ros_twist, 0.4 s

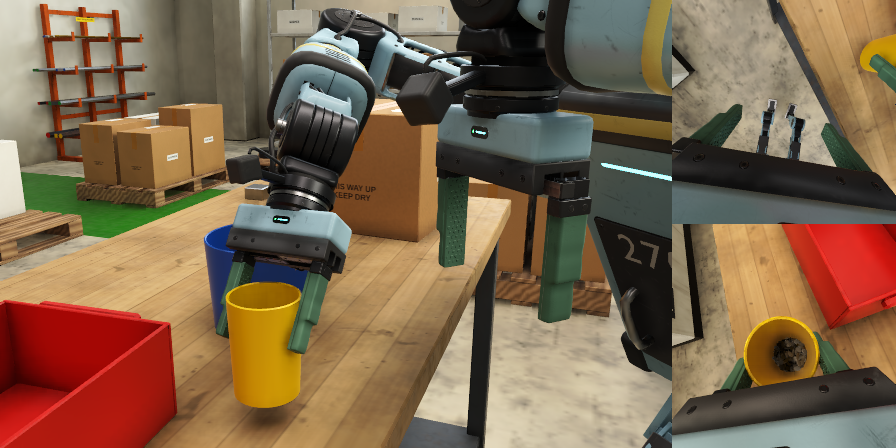R 562 -106 95, 44 39 -81, 64 -76 -2, 69. L 431 71 194, 0 0 -100, 0 -100 0, 110. Camera 719 426 354, -39 -88 -27, -92 40 0

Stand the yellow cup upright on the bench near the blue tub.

right_twist: {linear: {x: 0.000, y: 0.000, z: 0.017}, angular: {x: 0.00, y: 0.00, z: 0.00}}
right_gripper: {position: 0.060}
left_twist: {linear: {x: 0.000, y: 0.000, z: 0.000}, angular: {x: 0.00, y: 0.00, z: 0.00}}
left_gripper: {position: 0.110}
